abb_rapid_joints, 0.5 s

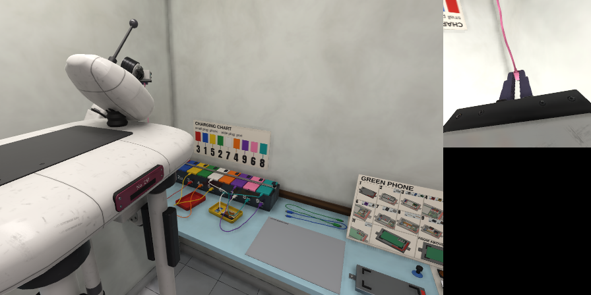R joints -78 113 42 78 -71 -79 -28, 750 342 649, 86 36 -36, -39 92 -1, 11. Torso joints 608. Base. Camera -324 -475 752, 89 31 -34, 34 -94 2
MoveAbsJ [-77.9,112.9,42.3,78.3,-70.8,-79.3,-28.3], vmax, fine, tool0;
g_MoveTo 10.8;
Set_torso [608.2];
Set_base [0.0,0.0,0.0];

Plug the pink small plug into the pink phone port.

g_MoveTo 0.0;
